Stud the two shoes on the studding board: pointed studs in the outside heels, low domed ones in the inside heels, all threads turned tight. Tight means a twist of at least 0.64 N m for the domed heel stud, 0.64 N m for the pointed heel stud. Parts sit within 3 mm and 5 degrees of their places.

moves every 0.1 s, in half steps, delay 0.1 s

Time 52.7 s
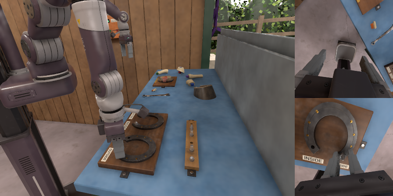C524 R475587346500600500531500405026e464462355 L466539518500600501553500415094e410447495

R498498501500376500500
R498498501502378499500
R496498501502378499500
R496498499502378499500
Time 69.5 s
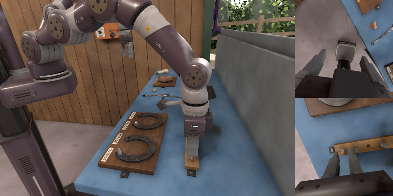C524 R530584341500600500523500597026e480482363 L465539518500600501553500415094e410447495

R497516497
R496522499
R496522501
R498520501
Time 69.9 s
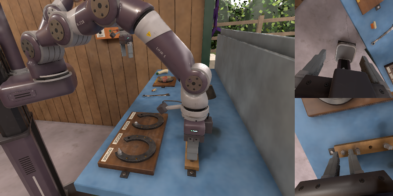C524 R530587340500600500523500597026e481484362 L466539518500600501553500415094e410447495

R498520501
R498514501
R498508500
hold
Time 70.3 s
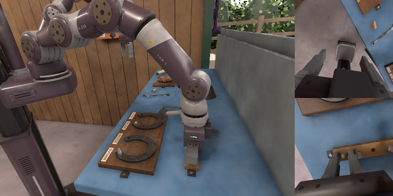C524 R530591340500600500523500597026e482488362 L466539518500600501553500415094e410447495

hold
R496496501500500500474
hold
hold
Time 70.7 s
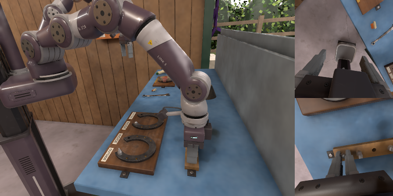C524 R530591340500600500523500597012e482488362 L466539518500600501553500415094e410447495

hold
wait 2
R498488501
R497476503500494500500
R493458504500468500500
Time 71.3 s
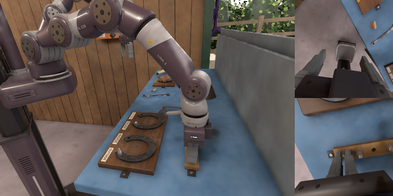C524 R530590340500600500522500598012e482487362 L466539518500600501553500415094e410447495

R486450509502434500500
R465452517502406499500
R440462527500390498500
R417476538500382500500
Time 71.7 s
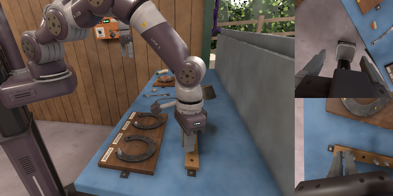C524 R525582343501600500472500596012e479478363 L466539518500600501553500415094e410447495

R403486547500380502500
R397494552501380502500
R395496553502380500500
R395498553502380500500
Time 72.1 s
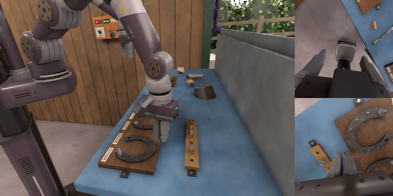C524 R503579354501600500405501530012e471461368 L466539518500600501553500415094e410447495

R395500551500382500500
R405502547500382502500
R417504540500384502500e496484509 Le502502500
R440506529502398500500
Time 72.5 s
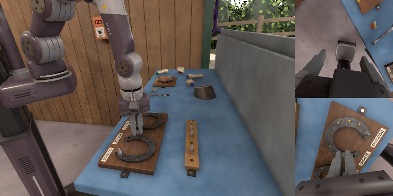C524 R486580363500600499409500458012e467456371 L465539518500600501553500415094e410447495

R460504519502422500500
R479502510500456500500
R491498504500484500500
R496498501
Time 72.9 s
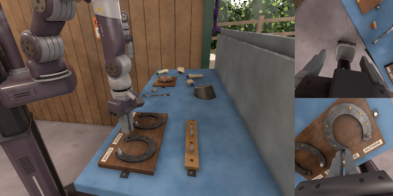C524 R479581367500600500439500421012e467455371 L466539518500600501553500415094e410447495

hold
hold
R498512501
R500522502
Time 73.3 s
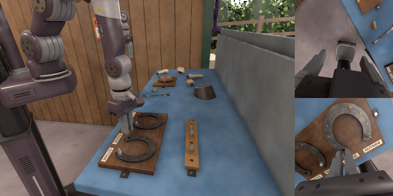C524 R479581366500600500439500421012e467455371 L466539518500600501553500415094e410447495

R500522502
R498514501
hold
hold
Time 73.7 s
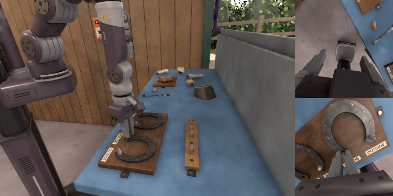C524 R479586367500600500439500421012e470459371 L466539518500600501553500415094e410447495

hold
R498500500
R500502500
hold
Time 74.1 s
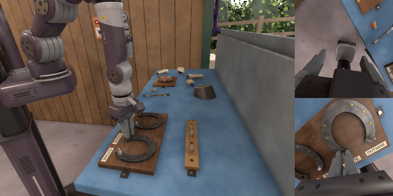C524 R479586367500600500439500421012e470459370 L465539518500600501553500415094e410447495

R498500501
R498500501
R498502500500508500500
R498500500500548500500
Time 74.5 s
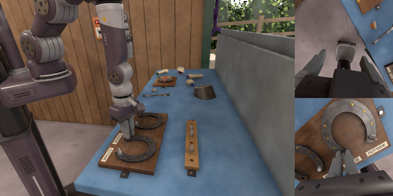C524 R479586367500600500438500421012e471460370 L466539518500600501553500415094e410447495

R498500500500594500500
R500500502500618500500
R500500502498622500500
R500500502498622500500
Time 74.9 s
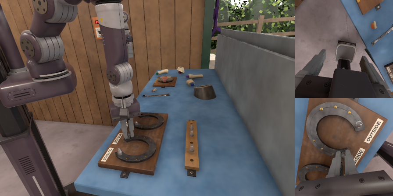C524 R479586367500600500403500476012e471460370 L465539518500600501553500415094e410447495

R500500502498622500500
R500500502500622500500
R501500502500622500500
R501500502500624500500
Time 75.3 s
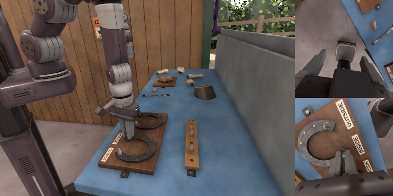C524 R479587367500600500420500560012e471460370 L465539518500600501553500415094e410447495

R501500502500624500500
R502500500500624500500
R502500500500622500500
R502500500500622500500
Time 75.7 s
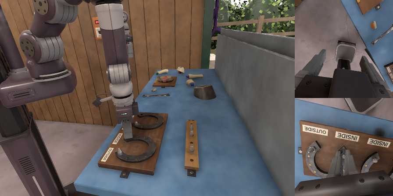C524 R479587367500600500497500600012e471460370 L465539518500600501553500415094e410447495

R504500501500622500500
R504500501500624500500
R504500501500622500500
R504500501500622498500
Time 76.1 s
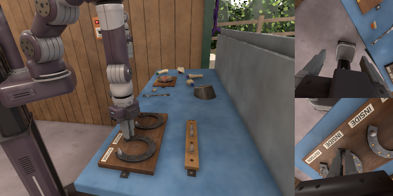C524 R479587367499600500576501565012e472460370 L465539518500600501553500415094e410447495

R504500501500622498500
R502500500500624498500
R502500500500624500500
R502500499500624500500
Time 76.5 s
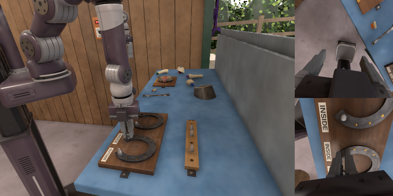C524 R479587367500600500598500482012e471460370 L465539518500600501553500415094e410447495

R502500499500622500500
R502500499500622500500
R502500499498622500500
R502500499498616500500
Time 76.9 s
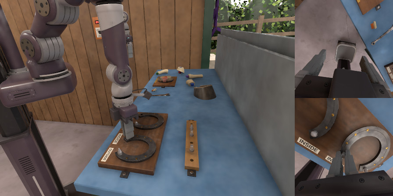C524 R479587367500600500538500408012e471460370 L465539518500600501553500415094e410447495

R502500500500602500500
R502500500500562498500
R502500500500524498500
hold
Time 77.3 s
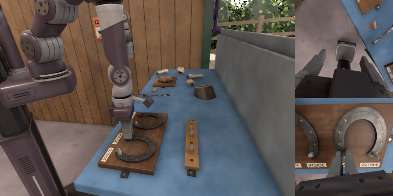C524 R479587367500600500491500400012e471460370 L465539518500600501553500415094e410447495

hold
R498498500500500500500
hold
hold
hold
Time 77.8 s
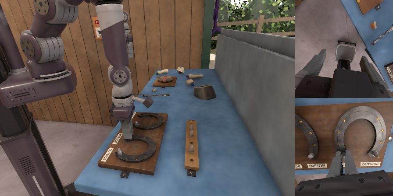C524 R479587367500600500490500401012e471460370 L466539518500600501553500415094e410447495

R498498500500500500500
hold
hold
hold
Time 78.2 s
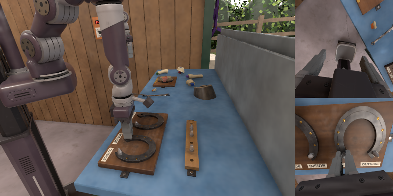C524 R479587367499600500490500401012e471460370 L466539518500600501553500415094e410447495

R498498500500490498514
R500498500500448498500
R502500500500404500500
R500500502500382500500
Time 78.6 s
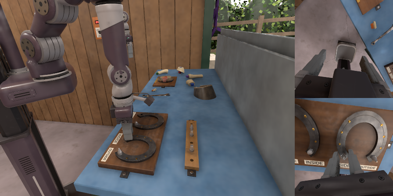C524 R479587367500600500514500401026e471460370 L466539518500600501553500415094e410447495

R498498501500378498500
R496498501500378498500
R496498501500378500500
R496498501500378500500
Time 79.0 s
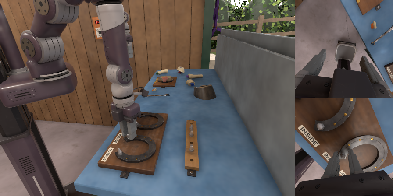C524 R480587367500600500586500449026e471460370 L466539518500600501553500415094e410447495

R496500501500378500500
R496500501500378498500
R496498501500378498500
R496498501500380500500
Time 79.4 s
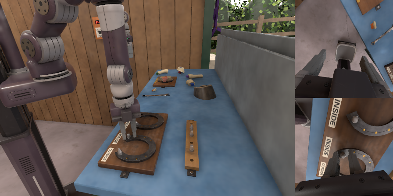C524 R480587367500600500589500545026e471460370 L466539518500600501553500415094e410447495

R496498501500380500500
R496500501500378500500
R496498501500378500500
R495498503500378500500
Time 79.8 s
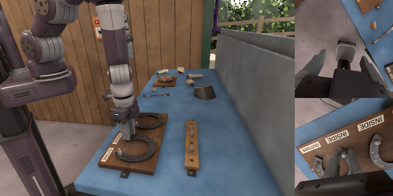C524 R480587367500600500532500595026e471460370 L466539518500600501553500415094e410447495

R495498503500378498500
R496498501500378498500
R494498499500380500500
R494500501500380500500
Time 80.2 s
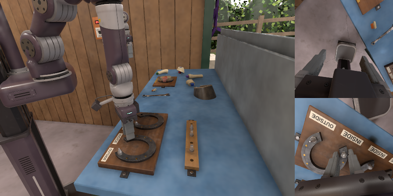C524 R479587367500600500447500585026e470460370 L465539518500600501553500415094e410447495

R496500501500378500500
R498500501500378500500
R496498499500380500500
R496498499500390500500
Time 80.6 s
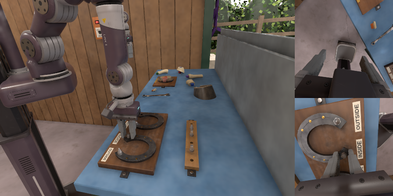C524 R479587367500600500401500512026e471460370 L466539518500600501553500415094e410447495

R498496500500416498474
R498498501500494500500
R498498501500574500500
R496498501500616500500
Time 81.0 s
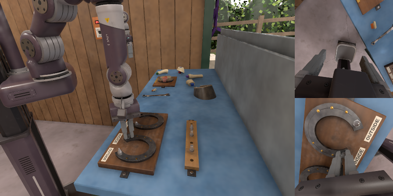C524 R479587367500600500400500490012e471460370 L466539518500600501553500415094e410447495

R496498501500624500500
R496498501500624500500
R498498501500622500500
R498498501500622500500
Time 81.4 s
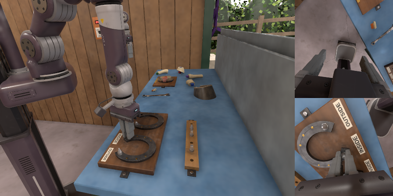C524 R479587367500600500423500564012e470460370 L466539518500600501553500415094e410447495

R498498501500622500500
R498498501500622500500
R498498501500620500500
R498498501500620502500
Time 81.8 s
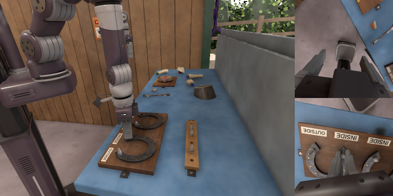C524 R479587367500600500512500599012e470461370 L466539518500600501553500415094e410447495

R498498501500622502500
R500498502500622500500
R500498502500622500500
R500498502500622500500
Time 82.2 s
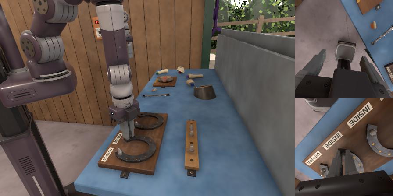C524 R479587367500600500578500562012e471460370 L466539518500600501553500415094e410447495

R500498502500622500500
R500498500498622500500
R500498500498622500500
R500498500500620500500
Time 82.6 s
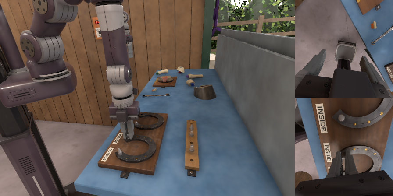C524 R479587367500600500594500467012e471461370 L465539518500600501553500415094e410447495

R500498500500620500500
R500498500500622500500
R500498500500620500500
R500498500498610500500
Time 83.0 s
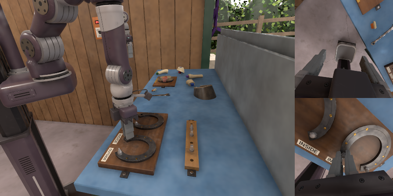C524 R479587367500600500544500410012e471461370 L465539518500600501553500415094e410447495

R500498500498584500514
R500498500500508500500
R500498500500426498500
R498498501500384498500
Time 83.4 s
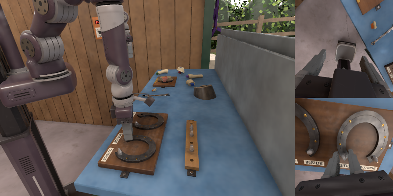C524 R479587367500600500514500401026e471461370 L466539518500600501553500415094e410447495

R496496501500376498500
R496498501500376500500
R496498501500378500500
R496500501500378500500
